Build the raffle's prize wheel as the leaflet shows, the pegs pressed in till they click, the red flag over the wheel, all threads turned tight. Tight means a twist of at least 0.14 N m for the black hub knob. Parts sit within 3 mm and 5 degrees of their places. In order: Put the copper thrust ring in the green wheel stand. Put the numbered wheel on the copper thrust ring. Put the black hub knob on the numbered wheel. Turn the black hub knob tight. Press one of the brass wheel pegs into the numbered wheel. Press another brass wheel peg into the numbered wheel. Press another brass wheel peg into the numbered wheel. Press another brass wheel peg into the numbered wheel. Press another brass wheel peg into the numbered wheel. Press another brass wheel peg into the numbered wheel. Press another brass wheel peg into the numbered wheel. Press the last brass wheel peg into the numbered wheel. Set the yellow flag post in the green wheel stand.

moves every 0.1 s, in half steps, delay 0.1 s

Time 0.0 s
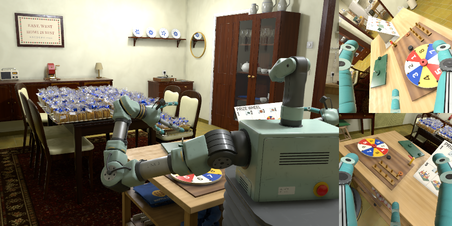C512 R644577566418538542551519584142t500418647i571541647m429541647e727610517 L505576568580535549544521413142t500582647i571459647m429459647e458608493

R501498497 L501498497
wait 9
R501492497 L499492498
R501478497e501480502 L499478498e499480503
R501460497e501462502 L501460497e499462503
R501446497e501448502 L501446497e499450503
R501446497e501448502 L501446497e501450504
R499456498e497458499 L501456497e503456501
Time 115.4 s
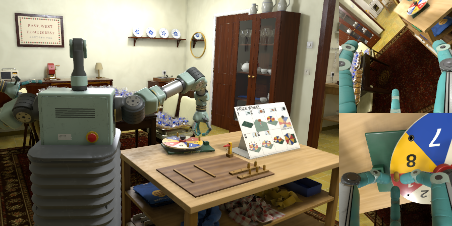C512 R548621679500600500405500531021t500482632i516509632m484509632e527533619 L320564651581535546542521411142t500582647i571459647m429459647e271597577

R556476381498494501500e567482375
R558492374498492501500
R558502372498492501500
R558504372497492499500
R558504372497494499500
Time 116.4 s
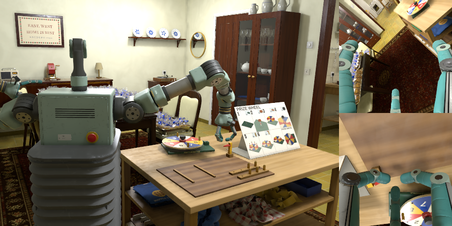C512 R574615624500600501402500521021t500481632i516509632m484509633e542523571 L320564651581535547542521412142t500582647i571459647m429459647e271597577

R559502372497494499500
R560502374498494501500
R560508374498492501500
R560518378
R549538396499494498500
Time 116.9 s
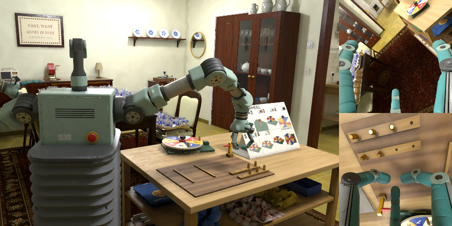C512 R588615595499600501401499516021t500481632i516509632m484509633e541521555 L320564651581535547542521412142t500582647i571459647m429459647e271597578

R536554420499494498500
R521564450
R511562475497496499500
R502550493
R496534499
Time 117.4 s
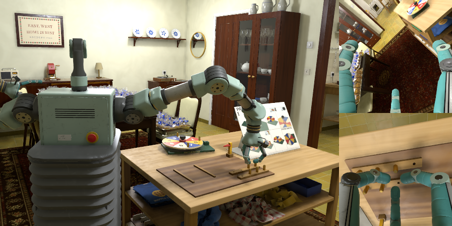C512 R596626577500600501401500512021t500481632i516509632m484509633e544528548 L320564651581535547542521412142t500582647i571459647m429459647e271597578

R496518501
hold
hold
hold
hold
hold
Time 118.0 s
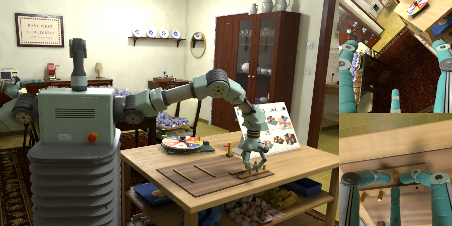C512 R596631577500600500401500511021t500481632i516509632m484509633e545531549 L320564651581535547542521412142t500582647i571459647m429459647e271597578

R494500502
hold
R494500502
R495500504
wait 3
R496520501
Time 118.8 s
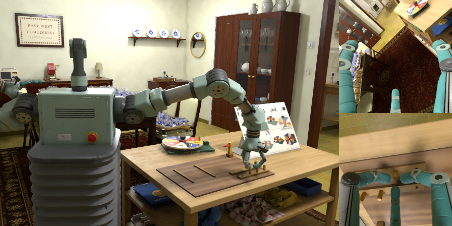C512 R596631577500600500401500511021t500481632i516509632m484509633e545531549 L320564651581535547542521412142t500582647i571459647m429459647e271597578

R496536501t500505500i497498500m504498500
R494540502i496498500
R496528501t500505500i496498500m505498500
R496516501t500504500i496498500m505498500
Rt500504500i496498500m504497500
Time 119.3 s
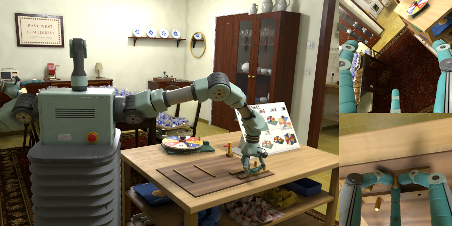C512 R596637577500600500401500511012t500487632i513507632m488507633e546534550 L320564651581535547542521412142t500582647i571459647m429459647e271597578

Rt500499500i496498500m502498500
Rt500505496i491495494m509495493
Rt500513490i483490484m518490483
R497500503t500518485i478488476m523487475
R497488503t500514490i482490483m519489483e503512490
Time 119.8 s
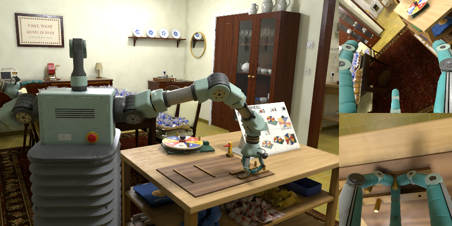C512 R596638577500600500401500511006t500489631i510505632m491506632e546535550 L320564651581535547542521412142t500582647i571459647m429459647e271597578

R494474502t500512492i484492486m516490486
R494450502
R491428505
R474410522
R447406544500498500500
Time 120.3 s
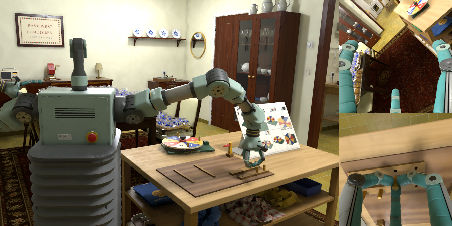C512 R596628577500600500401500512006t500489631i510505632m491506632e545530548 L320564651581535547542521412142t500582647i571459647m429459647e271597577

R418426570
R396452591501496502500
R383478604t500513490i482490483m518489483
R380492607501496502500t500512491i483491484m517489484e492478539
R378500607t500511492i484491486m516490486e496486544
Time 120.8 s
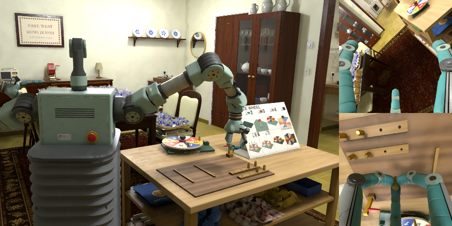C512 R576615595500600500400500509006t500489631i510505632m491506632e538515552 L320564651581535547542521412142t500582647i571459647m429459647e271597578

R378502606500496500500t500512491i483491484m517489484e499492551
R378502606t500514490i481490482m519488482
R378500606500496500500m518488483
R378500607t500512491i483491484m517489484
R378500607501498502500t500514490i481490482m519488482
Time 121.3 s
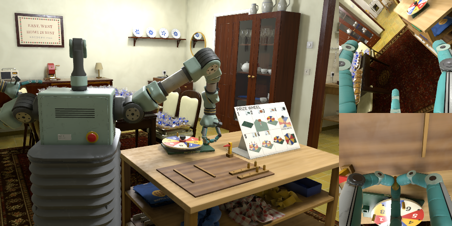C512 R549614619501600499400501506006t500489631i510505632m491506632e536511567 L320564651581535547542521412142t500582647i571459647m429459647e271597578

R378502607501498502500t500516488i479489479m521487479
R380502607503496501500t500517487i478488478m521486478
R380502607
R380500607503496501500i478488477
R381500609
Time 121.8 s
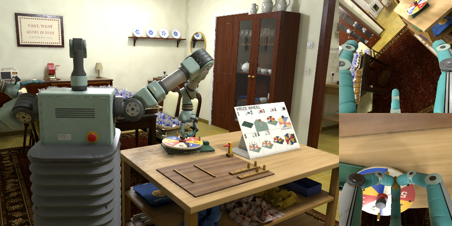C512 R523615644500600500400500504006t500489631i510505632m491506632e532512589 L320564651581535547542521412142t500582647i571459647m429459647e271597577

R382504606
R392514598503498501500
R408526584
R438540559503498501500e481538555
R466550535500498500500e502544535
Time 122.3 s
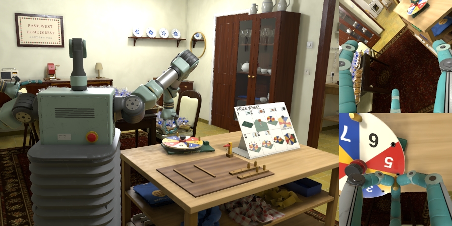C512 R499618665500600500400500502006t500489631i510505632m491506632e519514615 L320564651581535547542521412142t500582647i571459647m429459647e271597577

R488548515e514538516
R496538508t500515488i479489479m520486480
R499522503t500512492i483491485m516489486
Rt500511492m515489486
hold
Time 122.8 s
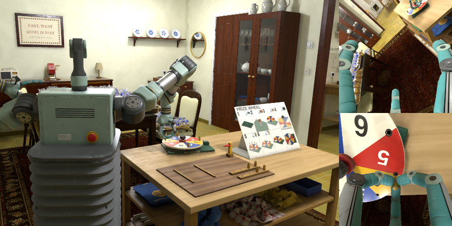C512 R496626668500600500400500501006t500489631i510505632m491506632e517520623 L320564651581535547542521412142t500582647i571459647m429459647e271597577

hold
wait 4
R499504503
hold
hold
hold
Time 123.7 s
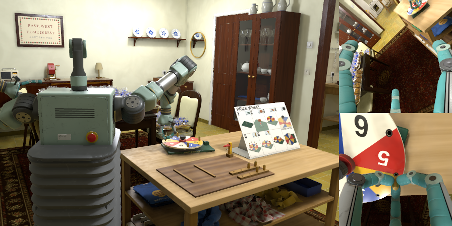C512 R496626668500600500400500501006t500489631i510505632m491506632e517521623 L320564651581535547542521412142t500582647i571459647m429459647e271597577

R496506501
R494510502
R494514502
R497514503
R499512503
R499512503
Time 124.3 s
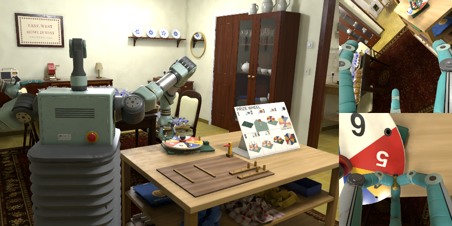C512 R496628668500600500400500501006t500489631i510505632m491506632e517522624 L320564651581535547542521412142t500582647i571459647m429459647e271597577

R498516501
R498520501
R499522503
R499524503500500500500t500513490i481490482m517487483
R498526501t500515489i479489480m519486481
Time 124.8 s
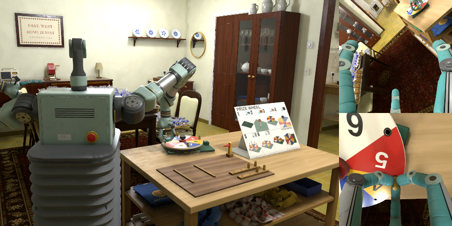C512 R496631668500600500400500501006t500489631i510505632m491506632e517523625 L320564651581535547542521412142t500582647i571459647m429459647e271597577

R498526501t500517488i478489478m521485479
R500522500
R500520500t500517488i478488479m522487478
hold
hold
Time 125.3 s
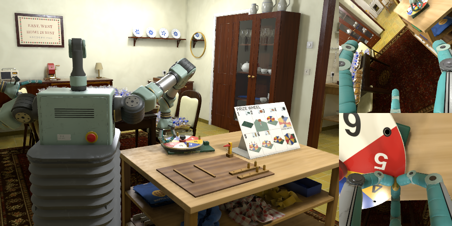C512 R496632668500600501400500501006t500489631i510505631m491506631e517524626 L320564651581535547542521412142t500582647i571459647m429459647e271597578

R500510500
R499500498t500513491i482490485m518489484
R499496498t500505497i493496495m507496495
R500494500t500499500i500501500m499500500
R498494501t500498500i501501500m498501500
R498494501t500496500i502502500m497501500
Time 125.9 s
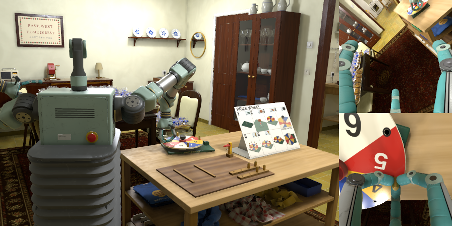C512 R496631668500600500400500501007t500488631i511505632m490506632e517523625 L320564651581535547542521412142t500582647i571459647m429459647e271597578

R498482501t500496500i503502500m497502500
R500464500t500495500i505503500m495503500
R510440492t500497501
R527428480
R562436458i501501501
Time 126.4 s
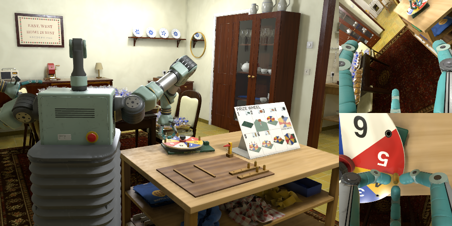C512 R497625667500600500400500501019t500482631i515509632m485509632e518519621 L320564651581535546542521411142t500582647i571459647m429459647e271597577

R596456435500500500500
R616480420
R623494415
R623502413
R623504415
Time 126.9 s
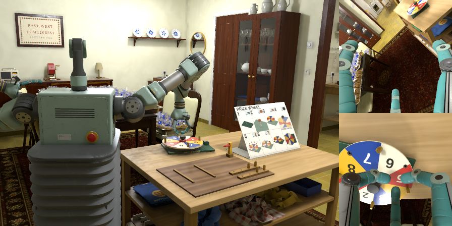C512 R518614652499600501400499501022t500482632i517510633m484510632e531516598 L320564651581535547542521412142t500582647i571459647m429459647e271597577

R623504415
R625504415
R627504414
R627504414
R629502413
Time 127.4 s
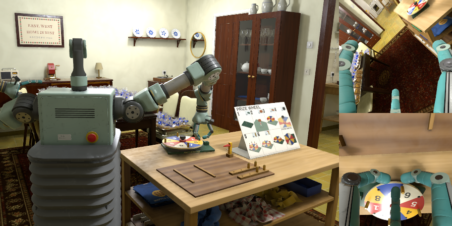C512 R546615632499600501400499501022t500482632i517510633m484510632e539518575 L320564651581535547542521412142t500582647i571459647m429459647e271597577

R627502414
R626500412
R624502413
R625508415
R620518419
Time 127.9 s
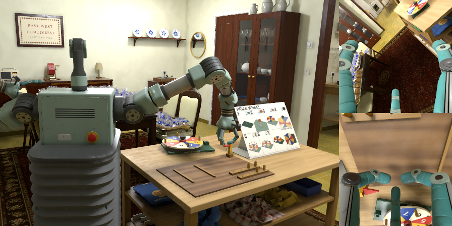C512 R575615612499600501400499501022t500482632i517510633m484510632e541520562 L320564651581535547542521412142t500582647i571459647m429459647e271597578

R604536428
R582550444
R552562465
R526564483
R508554493
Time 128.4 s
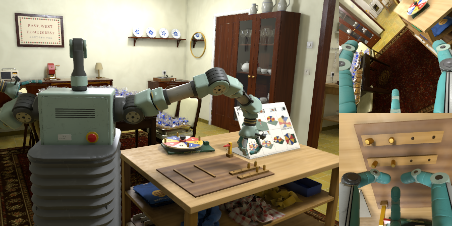C512 R598623596499600501400499501022t500482632i517510633m484510632e546531559 L320564651581535547542521412142t500582647i571459647m429459647e271597578

R500538500
R496520501
hold
hold
hold
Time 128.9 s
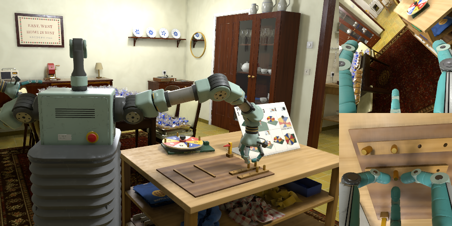C512 R599631595500600500400500501022t500482632i517510633m484510632e548536561 L320564651581535547542521412142t500582647i571459647m429459647e271597577

hold
hold
R494500502
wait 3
R496518501
R496534501t500504501i496498500m503498501
R494540502t500505501i495497500
R496528501t500505500m504497500
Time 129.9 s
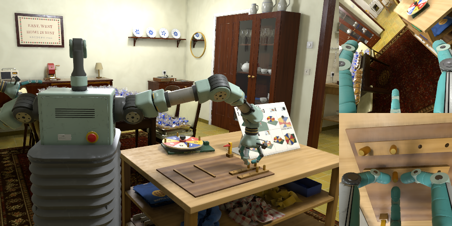C512 R599634595500600500400500501020t500482632i516509633m484509632e548538561 L320564651581535547542521412142t500582647i571459647m429459647e271597578

Rt500505500i495497500m505497500
R496506501t500504500i495497500m505497500
Rt500499500i495497500m502499500
Rt500506495i491495493m509495493
Rt500514489i483490483m518490483
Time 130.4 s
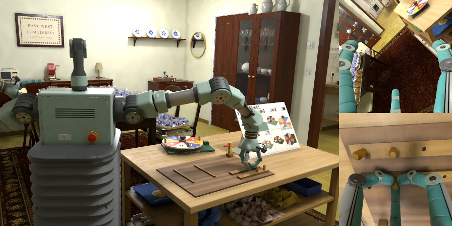C512 R599637595500600500400500501009t500488633i510506634m489507634e549540562 L320564651581535547542521412142t500582647i571459647m429459647e271597577

R496500501t500516487i480489479m521488480
R496488501i481489481
R494472502t500515489i480489481
R494450502t500515488i479490480
R492428507i478490479m519487481e494478487
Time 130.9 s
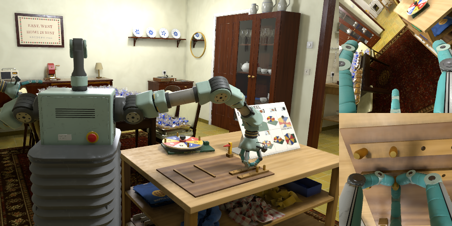C512 R599635595500600500400500501006t500489632i510504632m491507632e549538561 L320564651581535547542521412142t500582647i571459647m429459647e271597578

R480410528
R462406555t500516487i478489478m520486479
R439426588i477489477
R423452613t500517487
R411480630m521485478
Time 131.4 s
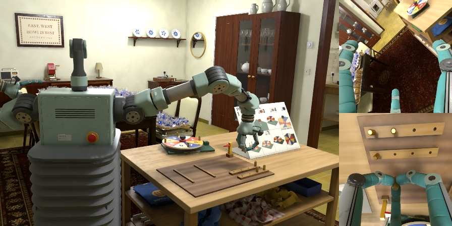C512 R594617603500600500400500501006t500489632i510504632m490507632e545528561 L320564651581535547542521412142t500582647i571459647m429459647e271597578

R411494634
R411502634
R411502634
R409500635
R411498634
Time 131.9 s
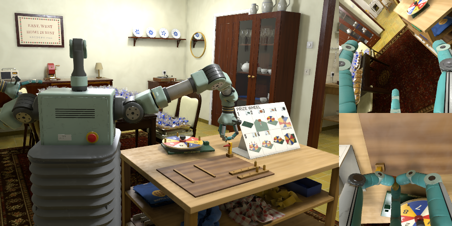C512 R575615633500600499400500501006t500489632i510504632m490507632e544528577 L320564651581535547542521412142t500582647i571459647m429459647e271597578

R411498636i476489476
R413500636
R411500636
R411500636
R410500639
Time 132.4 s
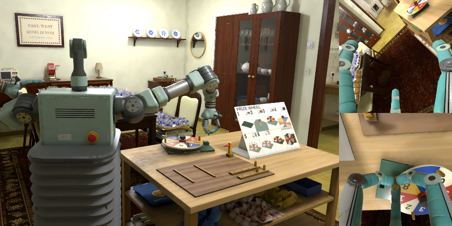C512 R555615663500600499400500501006t500489632i510504632m490506632e537530602 L320564651581535547542521412142t500582647i571459647m429459647e271597578

R411504636
R420512623
R430524604
R453540573
R473550543
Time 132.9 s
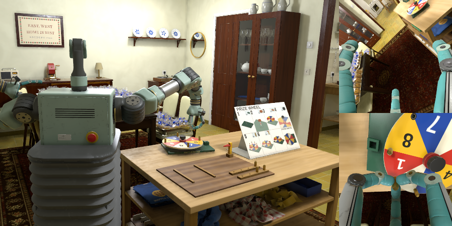C512 R537617692500600499400500502006t500489632i510504632m490506632e520536629 L320564651581535547542521412142t500582647i571459647m429459647e271597577

R490548520i476490476m520484478
R494536508
R497520503
hold
hold
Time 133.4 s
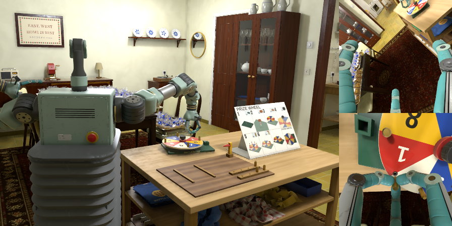C512 R534626697500600500400500501006t500489632i510504632m490506632e516543635 L320564651581535547542521412142t500582647i571459647m429459647e271597577

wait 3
R498504501
Re504500499
R498504501
hold
hold
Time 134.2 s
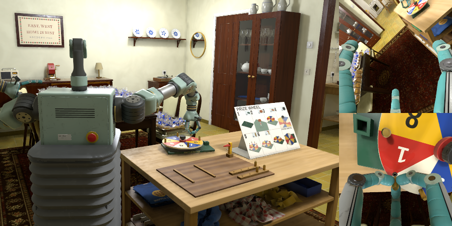C512 R534626697500600500400500501006t500489632i510504632m490506632e515542635 L320564651581535547542521412142t500582647i571459647m429459647e271597577

hold
R500506500i475491475m520483477e502502499
R500512500e497502503
R500514500e492500507
R498512501e492500509
R496512499e485496512
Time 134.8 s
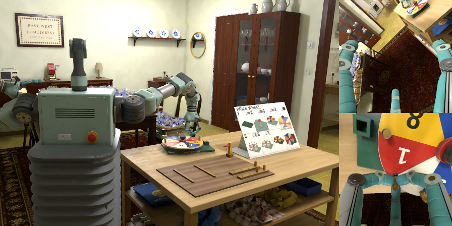C512 R534628697500600500400500501006t500489632i510505632m490506632e514542636 L320564651581535547542521412142t500582647i571459647m429459647e271597577

R498510501e481496513
R498508501
R499506503
R498506501
R498504501499500498500
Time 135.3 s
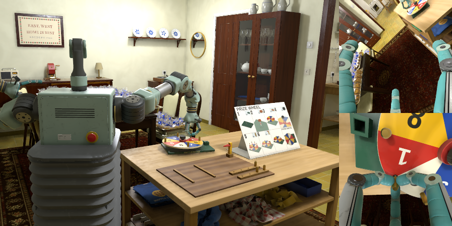C512 R534629697500600500400500501006t500489632i509505632m490506632e509541639 L320564651581535547542521412142t500582647i571459647m429459647e271597577

hold
hold
hold
R498504501
L497506503
R498508501 L497508503
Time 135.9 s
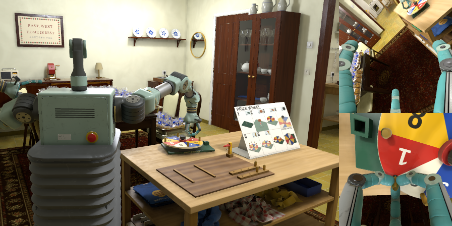C512 R535629697500600500400500501006t500489632i509505632m490506632e509541639 L320564651581535547542521412142t500582647i571459647m429459647e271597577

R498510501e513512494 L497510503e503506508
R498512501e511514494 L496512501e501508508
R498514501e511516494 L497514503e501510508
R498516501 L497514503e500508506
R498518501 L497514503e499506504
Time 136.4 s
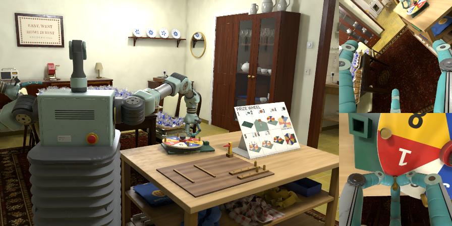C512 R534630697500600500400500501006t500489632i509505632m490506632e509542639 L320566651581535547542521412142t500582647i571459647m429459647e271599578

R498520501 L497514503e499508504
R498522501 L497514503
R498524501i476490476m520483477 L498512505
R499522503e511514496 L499512504e499504504
R498522501e511516494 Le499506504
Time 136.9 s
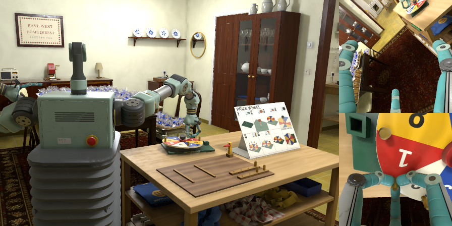C512 R534632697501600501400501501006t500489632i509505632m490506632e509544639 L320568651581535547542521412142t500582647i571459647m429459647e271601578

Re511514494 L499510504
Rt500517486i478487478m523487478
R500522500
L498504505
hold
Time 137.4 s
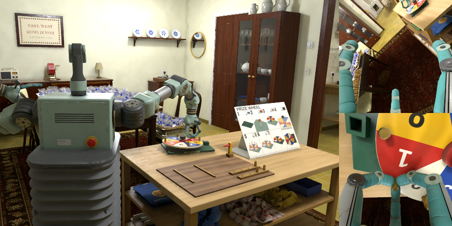C512 R534632697501600501400501501006t500489631i510505631m490506631e509545639 L320569651581535547542521412142t500582647i571459647m429459647e271602578

hold
R498510501
R498500501498500501500t500513490i482490484m518489484
R498496501t500505497i493496496m507496496
R498494501t500499500i500501500m499500500
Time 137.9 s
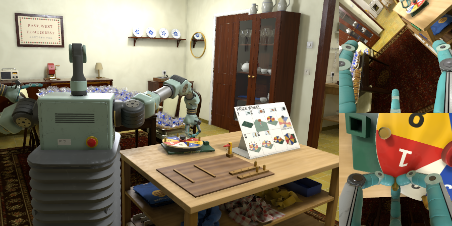C512 R534632697500600500400500502006t500489631i510505632m490506632e509545639 L320569651581535547542521412142t500582647i571459647m429459647e271602578

Rt500498500i501501500m498501500
R496492501t500496500i502502500m497501500
R496482501t500496499i503502499m497502499e518494485
R497464499t500495500i505504500m496502500e524486479
R504442488
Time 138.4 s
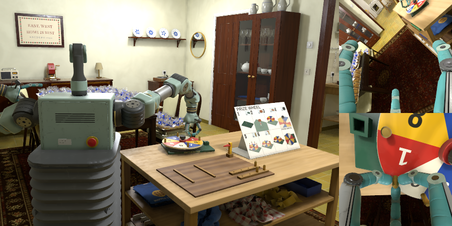C512 R534629697500600500400500501014t500484631i513507632m487508631e509543638 L320569651581535547542521412142t500582647i571459647m429459647e271602578

R516428473t500498501i503502501
R538436438t500499501
R559456406m499500501
R574478384
R576492377
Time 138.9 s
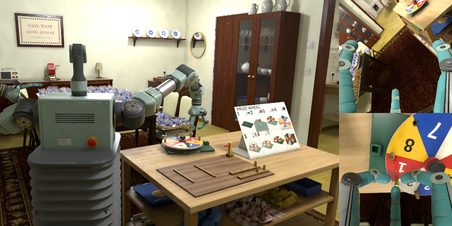C512 R542615684500600501400500502021t500481632i516509632m484509632e517531627 L320569651581535546542521412142t500582647i571459647m429459647e271602578

R576500377
R576504377
R576504377
R576504377
R576502377
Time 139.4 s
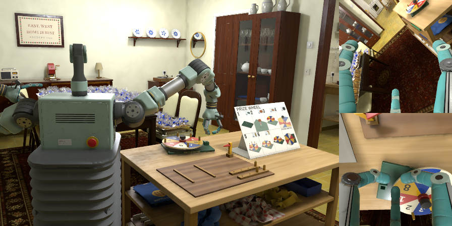C512 R561615656500600501400500502022t500481633i516509632m484509633e531524602 L320569651581535547542521412142t500582647i571459647m429459647e271602578

R579502378
R579502378
R578502376
R578502376
R578502376
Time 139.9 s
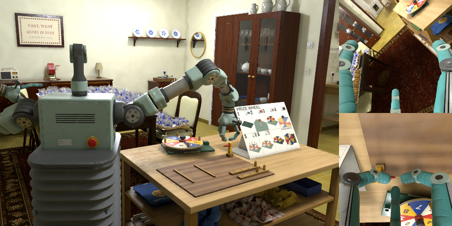C512 R579615627500600501400500501022t500481633i516509632m484509633e538523581 L320569651581535547542521412142t500582647i571459647m429459647e271602578

R579502378
R579502378
R579508378
R575518381
R564536398
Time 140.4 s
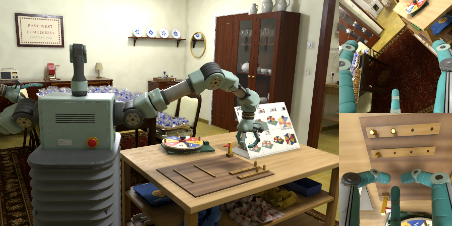C512 R597615598500600501400500502022t500481633i516509632m484509633e542525565 L320569651581535547542521412142t500582647i571459647m429459647e271602578

R549552420
R529562450
R512562475
R501552491
R497536499
